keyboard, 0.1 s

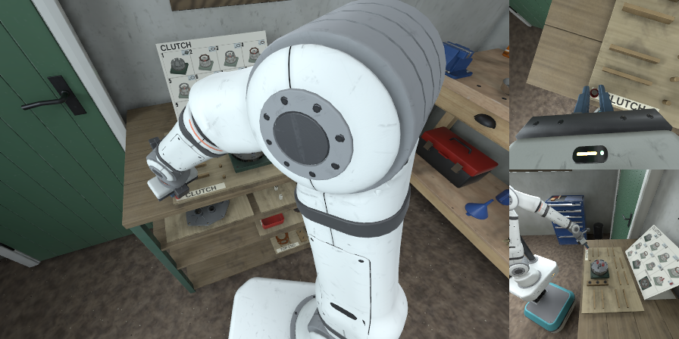R -229 525 374, -27 91 31, 74 0 67, 16. Camera 569, 0 76 66, 100 0 0

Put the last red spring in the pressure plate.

> d1 r9 x4
